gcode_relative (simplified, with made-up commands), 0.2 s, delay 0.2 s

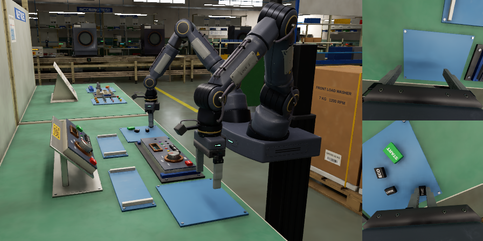R 391 -436 847, 0 0 -100, -37 -93 0, 17. L 439 434 920, 0 0 -100, 1 -100 0, 110. Base. Camera 795 1245 1302, -31 -92 -24, -95 32 1

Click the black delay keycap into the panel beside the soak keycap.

T1 G91 G1 X0.3 Y6.8 Z14.3 A0.0 B0.1 C-1.0 S8.6
T2 G91 G1 X0.0 Y0.0 Z0.0 A0.0 B0.0 C0.0 S110.0
